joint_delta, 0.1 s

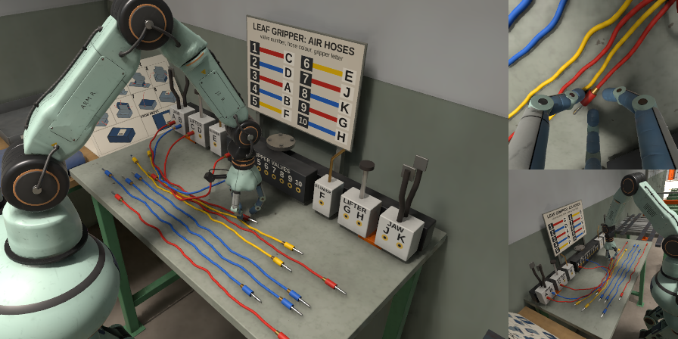R joints 18 31 112 4 30 -43, 419 -141 28, -1 0 -100, 93 36 -1, 29, tips 0 -22 147, 20 12 147, -20 11 147. Torso joints 290. Base. Camera -196 -812 752, 59 60 -54, 71 -70 0

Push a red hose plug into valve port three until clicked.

R499511492501498504492t500505498i494497498m506497498 B500500500
